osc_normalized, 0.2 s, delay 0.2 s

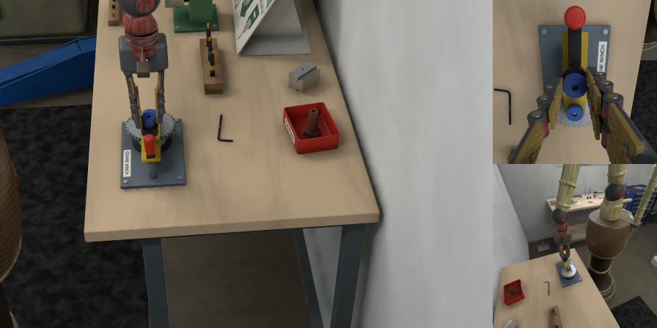R 489 -10 143, 0 0 -100, -95 31 1, 29. Camera 69 -1293 1181, 34 67 -66, 90 -44 1

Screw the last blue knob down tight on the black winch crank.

[-0.002, 0.000, -0.002, -0.002, -0.002, -0.644, 0.68]
